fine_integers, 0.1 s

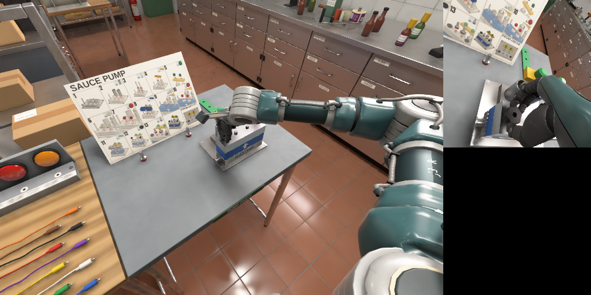R 558 -230 984, 0 2 -100, 99 -12 -1, 21, tips 14 29 124, 24 66 125, 6 64 124, -10 40 60, -20 39 55. Base. Head -23 49. Camera 124 -35 1469, 61 -26 -75, -39 -92 0
55825,-23039,98399,-23444,-20690,-120,2146,1367,2868,12362,2374,6615,12475,583,6412,12376,-952,3996,6034,-2045,3905,5469,0,0,0,-4010,8498

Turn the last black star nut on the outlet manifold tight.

55862,-23055,98345,-25501,-18112,-81,609,2075,6419,10813,2082,4879,11867,536,4981,11779,-956,4054,5771,-2046,3911,5290,1,-4,1,-4012,8487
